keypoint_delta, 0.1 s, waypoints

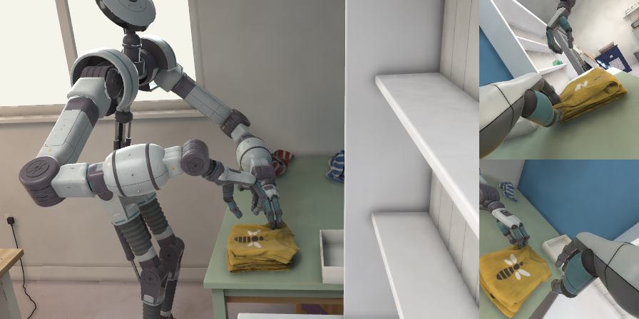R -26 675 1357, 14 99 1, 94 -14 31, 30, tips 21 33 153, 30 84 155, 6 83 155. L 63 852 1570, 11 79 -60, -16 61 78, 2, tips 22 -59 150, 29 -81 154, 6 -82 153. Base. Camera 1685, -2 35 94, 100 7 0

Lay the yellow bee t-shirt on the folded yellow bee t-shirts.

R500500500504500501495501498t500500500i500500500m500501499 L500500500494526531507476468t499537503i501491501m500493501 B500499500
